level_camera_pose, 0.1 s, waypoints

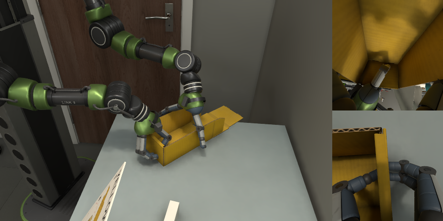R -40 643 593, 22 88 -41, -79 -8 -61, 5, tips 0 -16 127, 12 6 130, -12 5 129. L 34 611 677, -36 88 -30, 68 3 -73, 126, tips 0 102 127, 12 -103 128, -12 -99 131. Base. Camera 1476, -1 61 80, 100 1 0
R490661398522588459421492439005t500500500i500500500m500500500 L509653419464588470568503427126t500500500i500500500m500500500 B500500500

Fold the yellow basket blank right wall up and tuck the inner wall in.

R490661398521586454420489441000t500503498i500494497m500496498 L509655419463587469568503427126t500497503i500504504m500502502
